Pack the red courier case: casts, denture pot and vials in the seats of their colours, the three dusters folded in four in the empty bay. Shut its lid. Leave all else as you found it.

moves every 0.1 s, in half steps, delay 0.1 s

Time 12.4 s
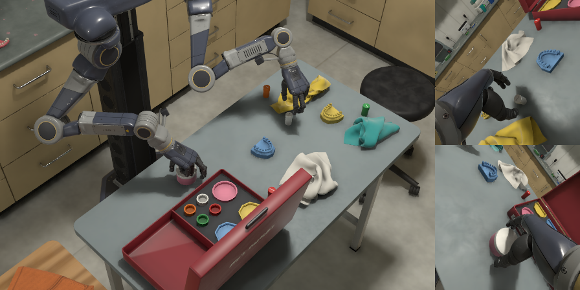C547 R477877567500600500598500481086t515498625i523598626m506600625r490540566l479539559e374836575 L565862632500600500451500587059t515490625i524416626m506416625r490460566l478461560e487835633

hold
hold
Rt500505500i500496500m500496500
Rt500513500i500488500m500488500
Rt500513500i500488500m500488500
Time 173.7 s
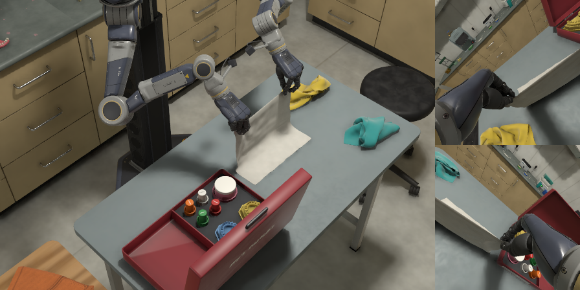C547 R518842581506600496579493439000t515536625i523549625m508551626r490543556l478542551e424821580 L558842627505600496430506571000t513460625i524452625m502450625r490457556l478458551e553817721

R461550534504500505500e461524534 L461550534504500505500
R462544533504500505500 L464546535504500505500e474516531
R465540530 L465542530e478510530
R473534524503498503500 L473534524504502502500e482506521
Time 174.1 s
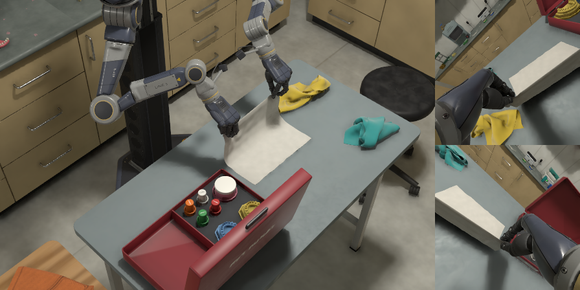C547 R510853588502600498579497439000t515536625i523549625m508551626r490543556l478542551e415826587 L549853634501600498429503571000t513460625i524452625m502450625r490457556l478458551e546822728

R478526517504500505500 L479524518505502503500
R488514511 L489514512
R495504504
hold
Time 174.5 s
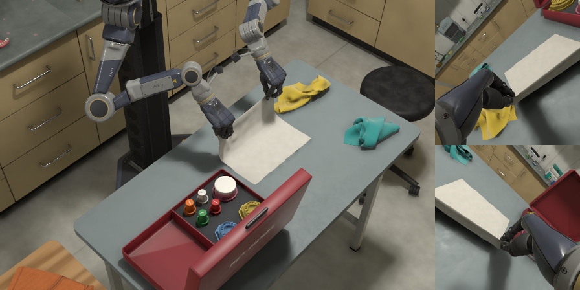C547 R506857592501600500579500439000t515536625i523549625m508551626r490543556l478542551e411827591 L546857637500600500430500571000t513460625i524452625m502450625r490457556l478458551e543823732

hold
L498498501
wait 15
R506504492500502500500 L515504487
R517510483500506500500 L532510469500504500500
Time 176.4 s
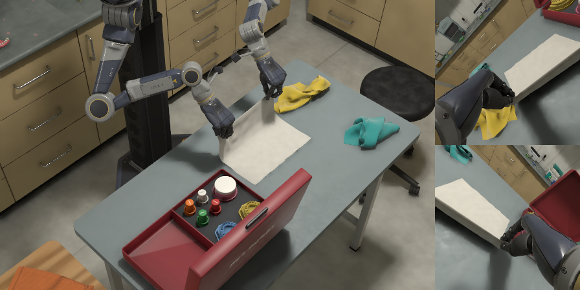C547 R506857592500600500579500439000t515536625i523549625m508551626r490543556l478542551e411827591 L546857637500600501430500571000t513460625i524452625m502450625r490457556l478458551e543823732

R524516476500510500500 L544516459
R527522471500510500500 L550522456500504500500e523490469
R533530468 L547530459e520490472
R536540468 L542540463e512496474
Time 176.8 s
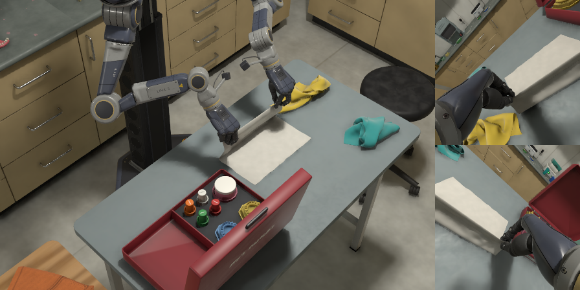C547 R511861586500600501576500435000t515536625i523549625m508551626r490543556l478542551e415829591 L555861629500600501432499573000t513460625i524452625m502450625r490457556l478458551e546822726

R535546467 L539546468e506500476
R533548468 L537548470e506500476
R530542471 L534542472
R529536475 L530536476
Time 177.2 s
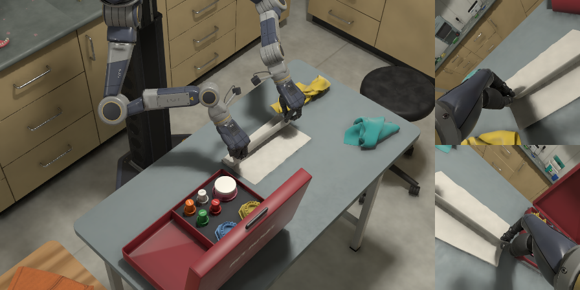C547 R520871579500600501575501434000t515536625i523549625m508551626r490543556l478542551e421828589 L563871621499600501432499573000t513460625i524452625m502450625r490457556l478458551e548822720

R526530478 L526530478
R520524480 L524524482
R515516484499500498500 L519516486
R514508488 L515510490
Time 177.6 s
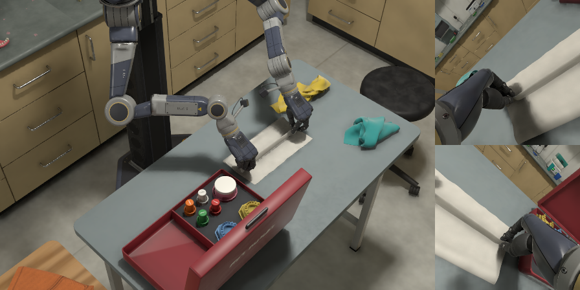C547 R526878574500600501575501434000t515536625i523549625m508551626r490543556l478542551e426828588 L569878616499600501432499573000t513460625i524452625m502450625r490457556l478458551e549821714

R509504489 L511506491
R506504492 L510504494
R503502495
hold
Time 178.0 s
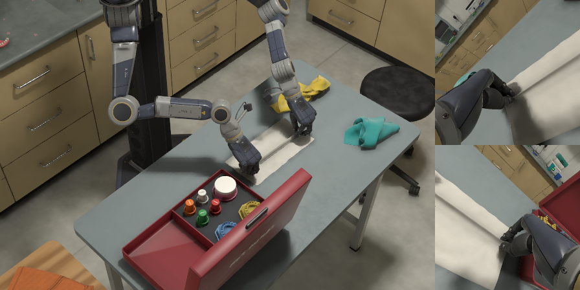C547 R528880572500600500575500434000t515536625i523549625m508551626r490543556l478542551e429827587 L572880614500600501432499573000t513460625i524452625m502450625r490457556l478458551e550821712

hold
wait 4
Rt502524491i497490496m497491495r500500501 Lt505477491i497508497m503509495
Rt501510496i500503500m498502498r500498502l500499501 Lt503493496i500493501m504497498r500501504l500500502
Rt500491499i501517502m499517500r500498506l501498505 Lt502512499i501480502m503484500r500502508l501503504
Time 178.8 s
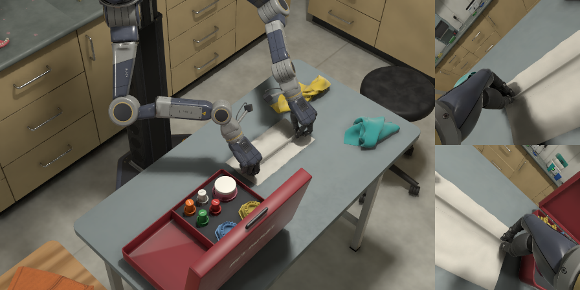C547 R529880571500600500575500434000t515536625i524549625m508551626r490543556l478542551e429827587 L572880614500600501432499573000t513460625i524452625m503450625r490457556l478458551e550821712

Rt500483499i501521500m499518499l501497506 Lt501521500i500476500m502477500r500501506l501502507
Rt500481500i500522498m499519500l501499506 Lt500522501i500481499m501480501
R498498504t500489500i499513498r500500502 Lt500512500i499489498m501490500r500500502l500500504
Rt500497500i499506500m500505501r500500502l500500502 Li499496499
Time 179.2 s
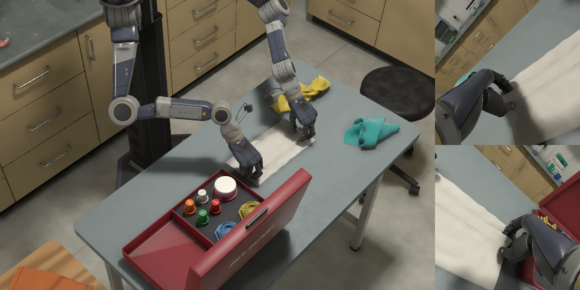C547 R529880571500600500575500434032t515522624i524568625m506570625r490541562l479539557e429827587 L573880614500600501432499573033t515477625i524429626m506428625r490459563l479461558e550821712

Rr500500502 Lr500500502
Rr500500502l500500501 Lr500500502
Rr500500502
hold
hold
